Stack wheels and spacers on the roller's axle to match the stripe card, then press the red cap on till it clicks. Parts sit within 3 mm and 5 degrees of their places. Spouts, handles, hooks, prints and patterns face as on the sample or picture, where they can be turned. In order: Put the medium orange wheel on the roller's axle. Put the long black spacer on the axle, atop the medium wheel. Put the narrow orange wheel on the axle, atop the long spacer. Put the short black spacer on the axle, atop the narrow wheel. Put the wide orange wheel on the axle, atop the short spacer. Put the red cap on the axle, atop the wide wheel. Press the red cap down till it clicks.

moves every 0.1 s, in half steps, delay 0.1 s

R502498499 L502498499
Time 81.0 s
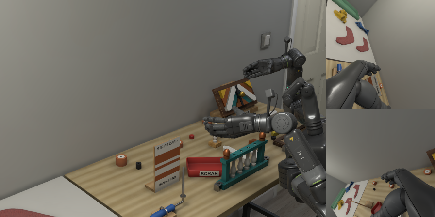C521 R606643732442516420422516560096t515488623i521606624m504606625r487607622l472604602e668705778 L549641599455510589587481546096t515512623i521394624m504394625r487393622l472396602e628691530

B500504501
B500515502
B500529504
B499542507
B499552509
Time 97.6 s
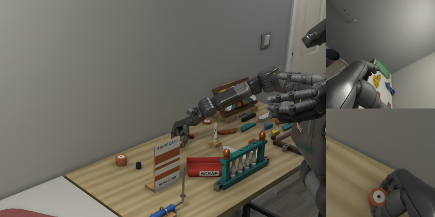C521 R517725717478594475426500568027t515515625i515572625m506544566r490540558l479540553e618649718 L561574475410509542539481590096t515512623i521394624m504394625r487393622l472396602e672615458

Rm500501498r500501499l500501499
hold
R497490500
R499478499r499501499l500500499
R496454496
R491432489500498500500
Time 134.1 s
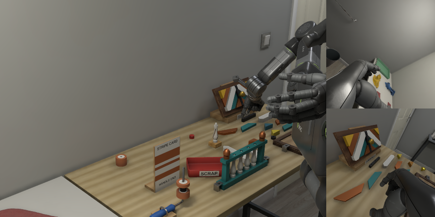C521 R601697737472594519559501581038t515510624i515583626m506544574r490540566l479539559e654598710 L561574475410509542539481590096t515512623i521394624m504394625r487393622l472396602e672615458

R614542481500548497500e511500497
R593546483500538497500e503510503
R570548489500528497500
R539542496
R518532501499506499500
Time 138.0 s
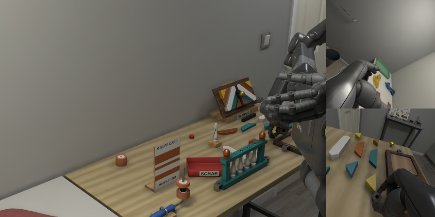C521 R634723736486594530590500543011t515526624i516560626m507544568r490540560l479540555e648611716 L561574475410510542539481590096t515512623i521394624m504394625r487393622l472396602e672615458

R458424504500484500500
R418428506500468500500
R388442505500456500500t500509498i501491497m500500499r499501499
R378450501500450500500t501510498i502489496m500501498r499501498l500501499
R378456496500450500500t501512498i502488496
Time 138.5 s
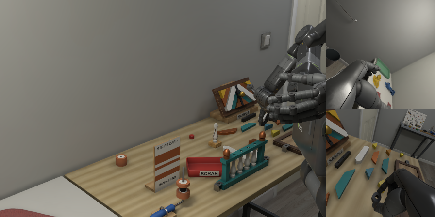C521 R614706737479595525575500566011t515526624i516560626m507545565r490542558l479541553e653602712 L561574475410509541539481590096t515512623i521394624m504394625r487393622l472396602e672615458

R377456489500450500500t501514497i502487496m500500498r500501498l500501499e495508506
R375456479500450503500t501516496i502486495l500500499
R374456470500450503500m500500499r500501499
R376458463501450501500i502485495
R375460455500448500500i503485495
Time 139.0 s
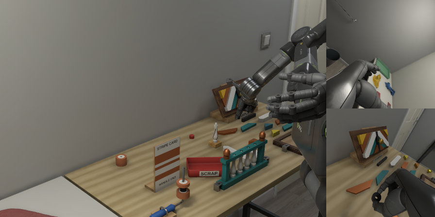C521 R586696732470594514544500590010t515527624i516559626m507545563r490543556l478542551e650604714 L562574475410509542539481590096t515512623i521394624m504394625r487393622l472396602e672615458

R378462446500448500500
R380464438501450501500
R386466429500450503500
R390468422499450501500
R394470414499450501500
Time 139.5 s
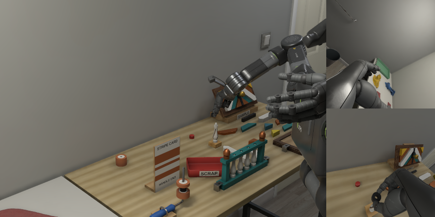C521 R556687716467594501502500600010t514527624i517559626m507545563r490543556l478542551e640614719 L561574475410509542539481590096t515512623i521394624m504394625r487393622l472396602e672615458

R398472407500450500500
R403472401501448501500
R409472396501448501500
R416472388499450501500t503515496
R421472380499450501500t503513497i501487496e412574483
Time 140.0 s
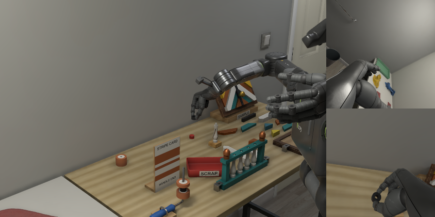C521 R532680691470594487459500591010t514527624i517559626m507545563r490543556l478542551e623632721 L561574475410510542539481590096t515512623i521394624m504394625r487393622l472396602e672615458

R431472375499450501500t503511497i501489496e407560473
R438472371501450501500t502510498i501490497e404552465
R447474366500450500500t501509498i501491497
R454474364500450500500t500507499i500493498m500500501r500500501
R463480361500450500500t500509498i501491497
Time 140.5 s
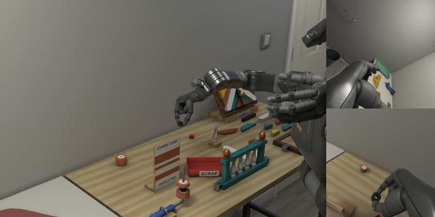C521 R517673659479594475424500565011t516527625i516560626m507545563r490543556l478542551e599648713 L561574475410509541539481590096t515512623i521394624m504394625r487393622l472396602e672615458

R471488358499450501500t500508498i501493498l501500501
R481498356499450501500t501509498i502491497
R491506357499452501500i501492497
R499514360500452500500t501510498i502490497
R508518360500452500500t500508498i501492498
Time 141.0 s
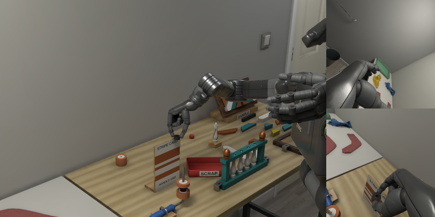C521 R512672623490594468404500528011t516526625i516560626m507545564r490543557l479542552e578655698 L561574474409509541539481590096t515512623i521394624m504394625r487393622l472396602e672615458

R513524372497456500500t500510497i501491497
R515528393497464500500t501508498i501492497r500500499l500500499
R512532429497476500500t501509498i502490497
R506530464500488500500t501511498i502489497m500500499
R501524490t500507499i501493498
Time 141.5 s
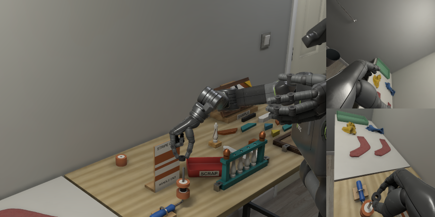C521 R516679596501594467400500497011t516527624i516560626m507545564r490543557l478542551e567660684 L561574474410509541539481590096t515512623i521394624m504394625r487393622l472396602e672615458

R500512500m500500501l500500501
Rr500500501
hold
R497500503
hold
R500504503
